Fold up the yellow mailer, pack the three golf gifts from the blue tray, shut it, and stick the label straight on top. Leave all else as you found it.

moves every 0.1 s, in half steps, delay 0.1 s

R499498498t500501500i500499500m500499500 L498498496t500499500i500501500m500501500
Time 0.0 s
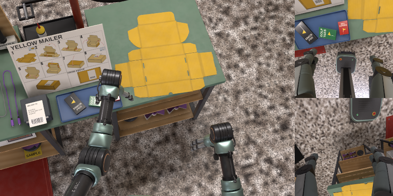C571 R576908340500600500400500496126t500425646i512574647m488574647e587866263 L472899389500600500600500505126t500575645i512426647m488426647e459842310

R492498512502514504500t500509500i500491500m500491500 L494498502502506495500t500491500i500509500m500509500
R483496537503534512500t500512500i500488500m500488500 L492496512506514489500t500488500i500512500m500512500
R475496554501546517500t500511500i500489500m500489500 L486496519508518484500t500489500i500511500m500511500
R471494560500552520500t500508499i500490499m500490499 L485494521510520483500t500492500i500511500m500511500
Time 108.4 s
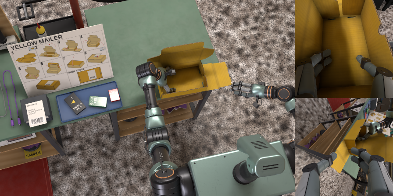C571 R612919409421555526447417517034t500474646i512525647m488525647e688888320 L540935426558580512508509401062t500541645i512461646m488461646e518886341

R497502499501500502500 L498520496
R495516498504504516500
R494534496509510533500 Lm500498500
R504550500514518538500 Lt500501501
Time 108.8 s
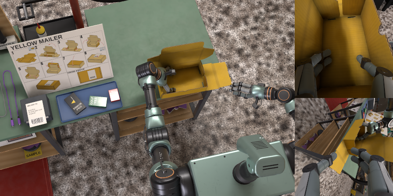C571 R611922409416545530458411516034t500474646i512525647m488525647e686890316 L540935426558580512508509401063t500541645i512461646m488461646e518886341

R518560506515526531500 Lt500501502
R531576511512534523500
R538588514511534515500
R530596520507528506500
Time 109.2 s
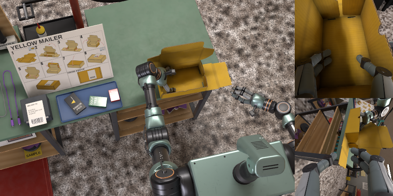C571 R617937411418526552478403514034t500474646i512525647m488525647e679894308 L540935426558581512508508401062t500540646i512461646m488461646e518885341

R514596529503518501500
R486582549 Lm500498500
R463552561500502500500 Lt500502501
R465498545
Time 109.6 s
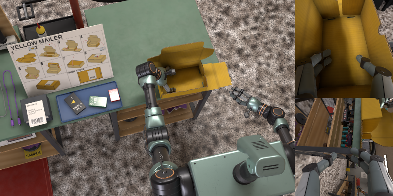C571 R616954420422523558481403514034t500474646i512525647m488525647e665901317 L540935426558581511508508401063t500540646i512461646m488461646e518885341

R478456520 Lm500498501
R493434503495494493500
R497432499492490490500
R496432500491488489500
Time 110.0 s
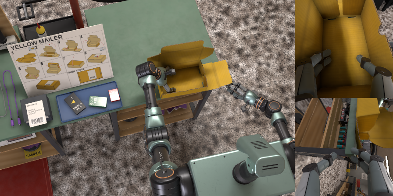C571 R613943423421528555477404516033t500474646i512525647m488524647e669900317 L540935426558581512508508401063t500541646i512461646m488460647e518885341

R488440498493488488500
R481440497492486486500 Lm500498500
R475440497491486484500i500501500m500502500 Lt500501500
R468446502490484480500i500502500
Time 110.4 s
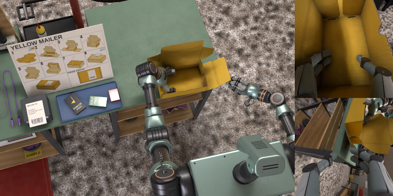C571 R610931422420539545465408519033t500474646i512523647m488525647e675897319 L540935426558581512508508401063t500541646i512461646m488460647e518885341

R463448509487482475500i500503500m500501500
R459452515486478471500 Lm500499500
R453456517488472470500i500505501m500499500
R451464518488470472500i500506501
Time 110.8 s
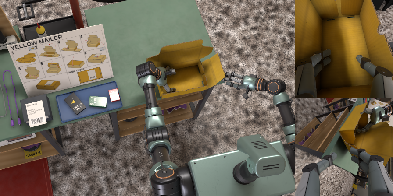C571 R603921423424558529445419519033t500474646i512522646m488526647e667898331 L540935426558581512509509401063t500539645i512461646m488458647e518885341

R449470517491470473500i500506501 Lt500503501m500501500
R446476516494470474500i500505501 Lt500504501m500502500
R443482515495470478500i500505501 Lt500505501
R442488516496468480500 Lt500506501m500503500
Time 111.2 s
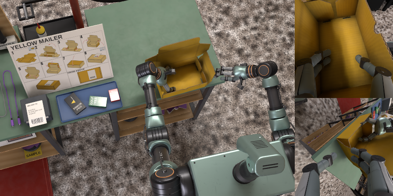C571 R593916427431572510429431510034t500474646i512526646m488525647e649898347 L540935427558581512509509401061t500538645i512461646m488458647e518885341

R443494515499468481500 Lt500507501
R444498512499470481500
R447502509499474483500i500501501 Lt500508502m500503500
R459508506501478487500i500502501
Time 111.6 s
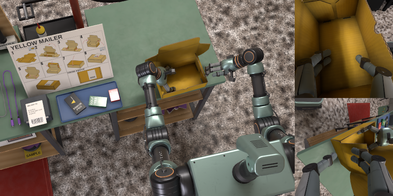C571 R582916429441580495420440494034t500474646i512525646m488525647e632893358 L540935427558581512509509401061t500538645i512461646m488460647e518886341

R473514503502484490500
R479522502502488495500 Lt500509501m500501500
R478528500501488497500 Lt500510501m500499500
R482528499501494493500
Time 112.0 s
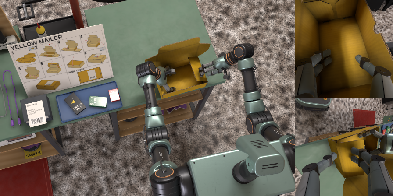C571 R577920430445583490418444485034t500474646i512526646m488525647e626890360 L540935427558580512509509401060t500538645i512461646m488461647e518885341

R487520499503498486500 Lt500511501
R493510499i500501501 Lt500511501
Ri500498500 Lt500512501
hold
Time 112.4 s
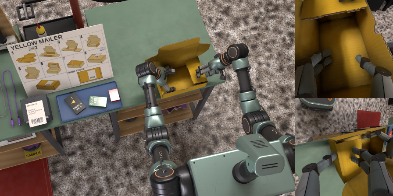C571 R576922430451586490415450483035t500473646i512527647m488525647e623890360 L540935427558580512509509401061t500539645i512461646m488461647e518885341

Ri500498499 Lt500513501
R496504502501498497500m500501500
R492510512501488493500
R490514522502480488500 Lt500514500
R490520517505484485500i500499500
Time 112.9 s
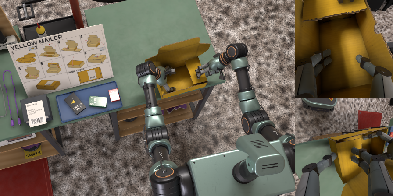C571 R575924431454588488415453478036t500473646i512526647m488526647e620886364 L540935427558580512509509401061t500539645i512461646m488461647e518885341

R492524506506494482500
R495526498508498482500t500501499m500499499
R497524497508500482500
R496526495506500482500t500501499m500499500 Lt500512501
